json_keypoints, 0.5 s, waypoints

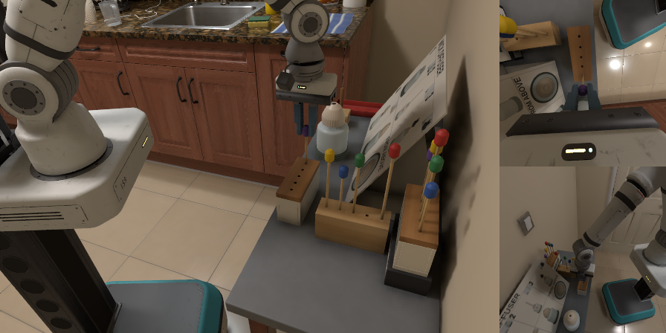R 552 63 954, 1 0 -100, -92 40 -1, 16. Base. Camera 494 -582 1342, -9 80 -59, 99 4 -9
{"arm": {"points": [551.2, 63.3, 1074.1, 568.4, 56.3, 954.2, 535.5, 70.7, 954.0]}, "base": [0.0, 0.0, 0.000]}

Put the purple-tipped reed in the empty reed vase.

{"arm": {"points": [550.7, 62.4, 1071.8, 560.5, 58.5, 951.9, 542.2, 66.6, 951.8]}, "base": [0.2, 0.0, 0.000]}
